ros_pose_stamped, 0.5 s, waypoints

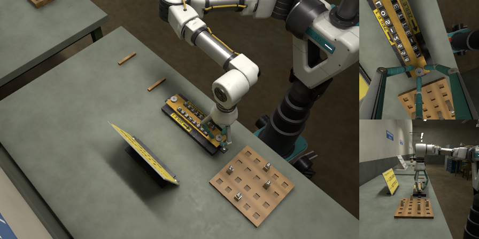R 451 2 55, 0 0 -100, -72 70 0, 32, tips 0 -23 199, 19 11 199, -20 11 199. Base. Camera 878 383 1090, -29 -43 -85, -83 56 0
pose: {position: {x: 0.4509, y: 0.0021, z: 0.0553}, orientation: {x: 0.389, y: -0.921, z: -0.001, w: 0.001}}
gripper: {position: 0.0324}
thumb: {thumb_x: 0.0000, thumb_y: -0.0227, thumb_z: 0.1991}
index: {index_x: 0.0193, index_y: 0.0111, index_z: 0.1994}
middle: {middle_x: -0.0200, middle_y: 0.0113, middle_z: 0.1994}
base: {forward: 0.0000, left: 0.0000, turn_left: 0.000}

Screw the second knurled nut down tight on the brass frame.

pose: {position: {x: 0.4508, y: 0.0021, z: 0.0544}, orientation: {x: 0.850, y: -0.526, z: -0.002, w: 0.002}}
gripper: {position: 0.0327}
thumb: {thumb_x: 0.0000, thumb_y: -0.0229, thumb_z: 0.1990}
index: {index_x: 0.0200, index_y: 0.0119, index_z: 0.1994}
middle: {middle_x: -0.0202, middle_y: 0.0122, middle_z: 0.1995}
base: {forward: 0.0000, left: 0.0001, turn_left: 0.000}
